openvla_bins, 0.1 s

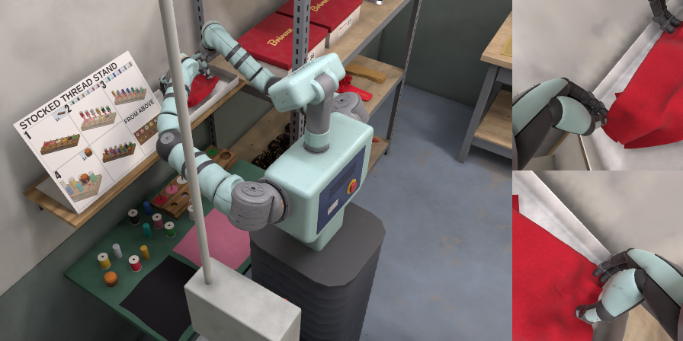R -200 -348 1915, 14 76 63, -78 -30 54, 49, tips 13 9 104, 18 71 105, 4 70 105. L -289 -250 1774, -3 67 74, 75 50 -43, 0, tips 12 -40 102, 19 -46 105, 4 -44 104. Base. Camera 1544, -2 -71 -71

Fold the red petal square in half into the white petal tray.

128 126 127 129 127 129 159 128 128 128 128 128 128 128 128 128 128 128 128 128 128 128 0 128 128 128 128 128 128 128 128 128 128 128 128
